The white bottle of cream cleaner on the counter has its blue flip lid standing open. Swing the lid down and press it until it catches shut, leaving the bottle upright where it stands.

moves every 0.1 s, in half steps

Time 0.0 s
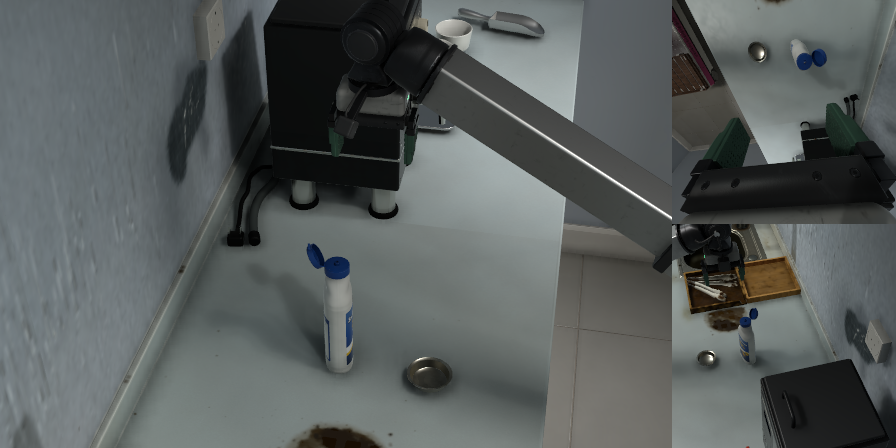C538 R506732588501600500402501521094e527692578

R503496500500500500460
R490508500500498500460
R472528500500494500460
R450548499500488500460
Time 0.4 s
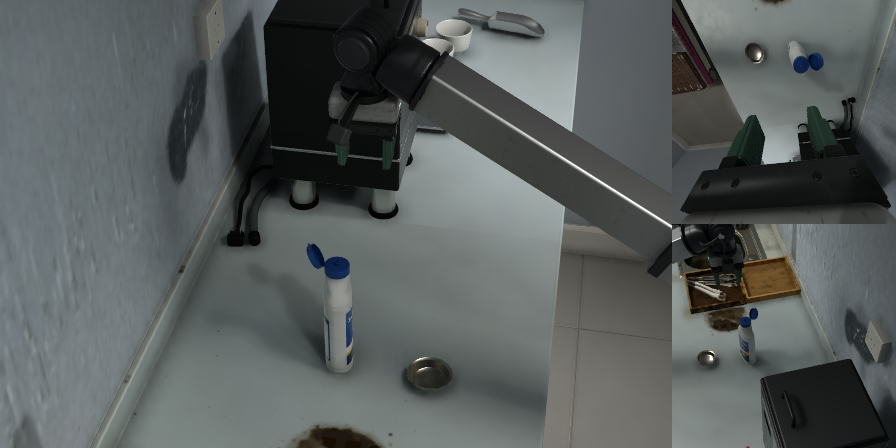C538 R503735588501600500402501519054e524695578

R436560497500486500460
R428568499500484503469
R428570499500484503500
R429572498498484501500
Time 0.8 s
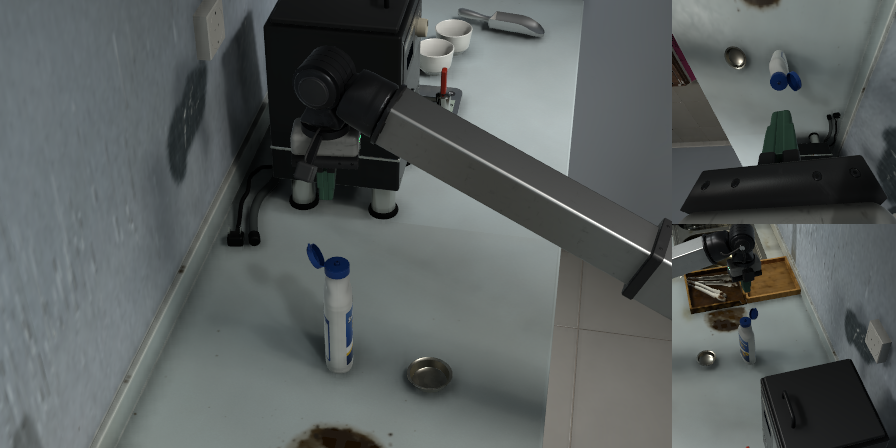C538 R487751587500600500400500507000e511708578

R431574497500484500500
R442566498501486502500
R460552499501490502500
R480532501500494500500
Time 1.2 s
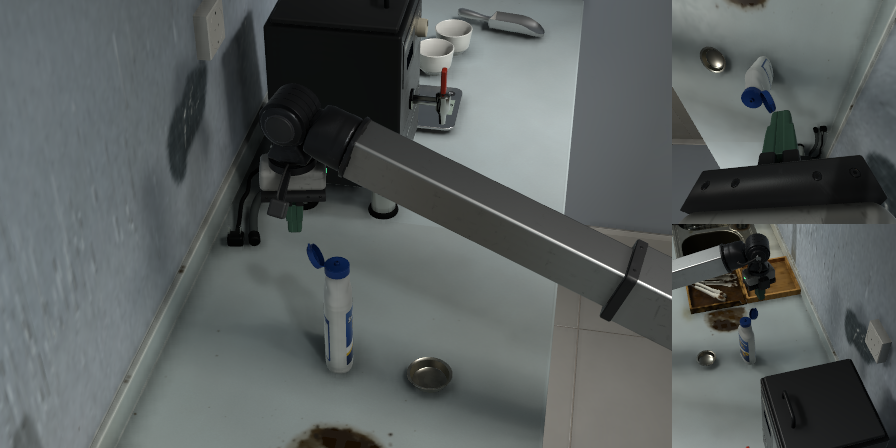C538 R476765586500600500400500498000e499720577

hold
R501498502
hold
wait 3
R504492502
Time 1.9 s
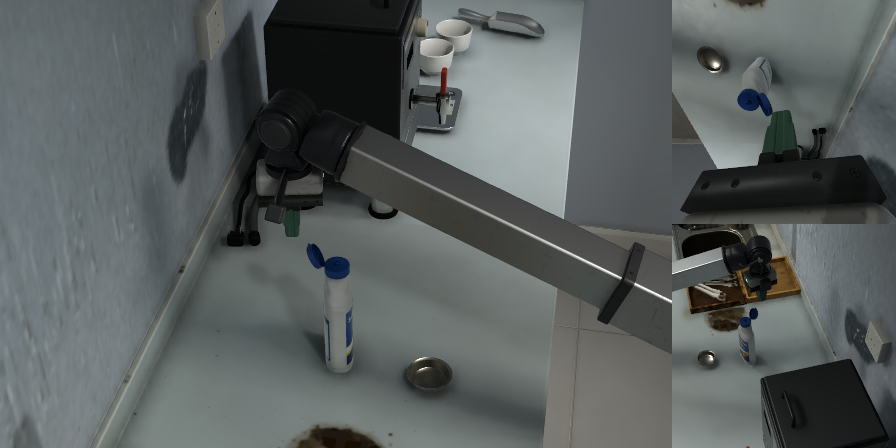C538 R475766586500600500400500498000e498722577

hold
R504492502
hold
hold
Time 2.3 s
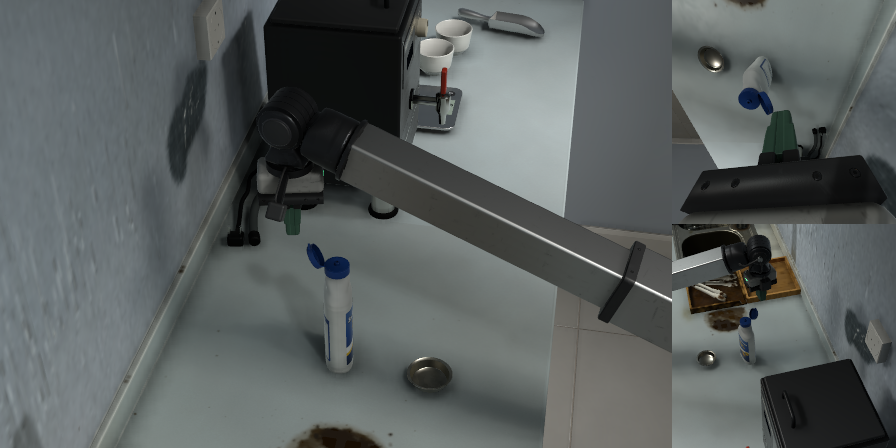C538 R475765587500600500400500498000e498722578

R498522501
R494548502498498501500
R494564502
R501558502
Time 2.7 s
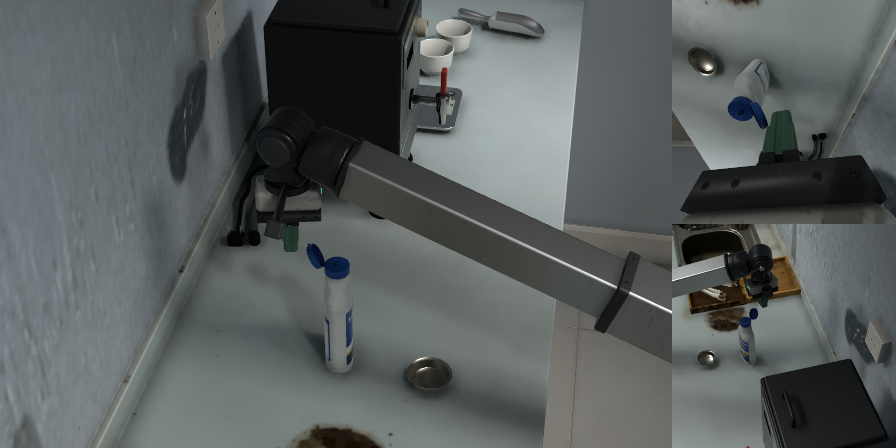C538 R474775587500600499400500497000e498730578

R508542501
R517520502
R521498501
R524482501
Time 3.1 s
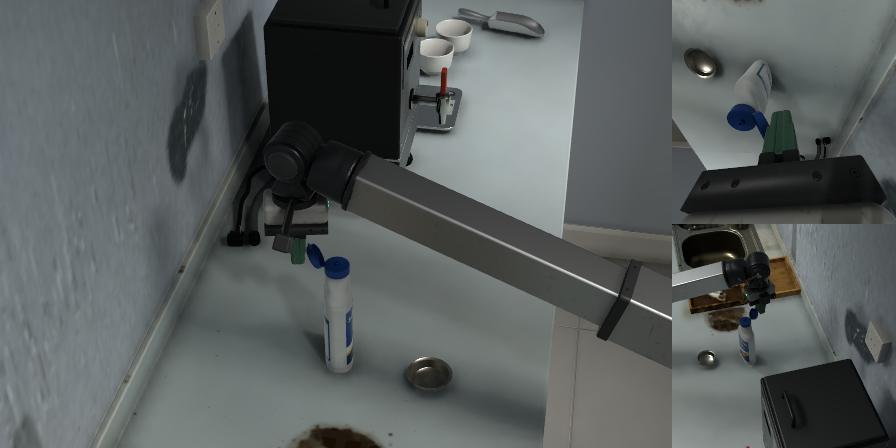C538 R477779587500600499400500497000e500735578

R524472501
R525470503
R530476502
R532484502
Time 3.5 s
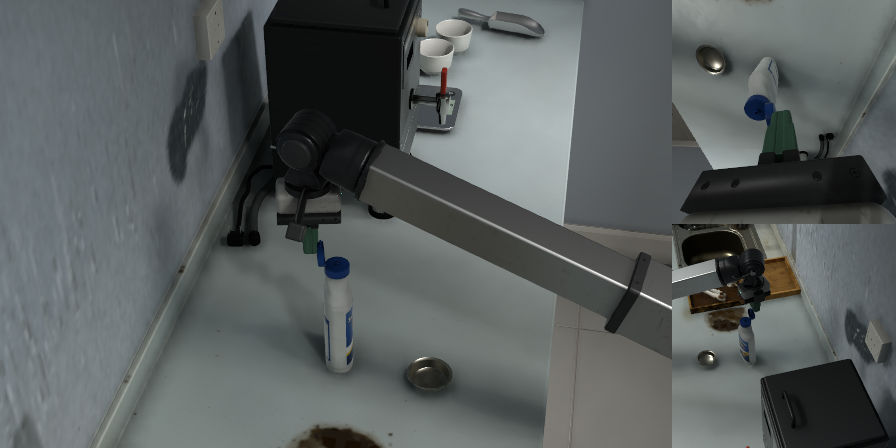C538 R482774587500600500400500497000e505731578

R534492501
R534500501
R533508499
R530514499
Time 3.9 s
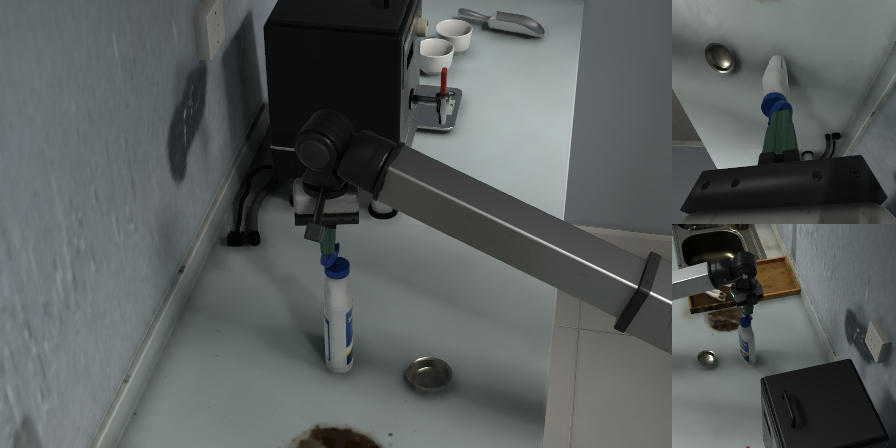C538 R489776587500600499400500497000e511732578

R526518500
R520522502
R512524503
R506522501
